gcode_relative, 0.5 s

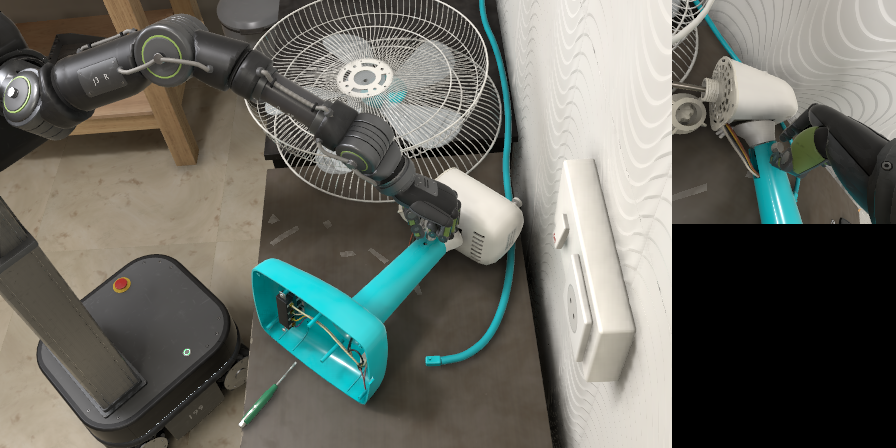R 397 -664 108, -20 -6 -98, 69 -72 -9, 13, tips 16 30 113, 19 68 113, 7 50 70, -12 47 63, -26 44 58. Camera -128 -1172 1102, 34 51 -79, 72 -69 -13

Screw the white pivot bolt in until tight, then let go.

G91 G1 X0.1 Y3.2 Z-1.5 A-11.0 B6.1 C52.7 S13.3
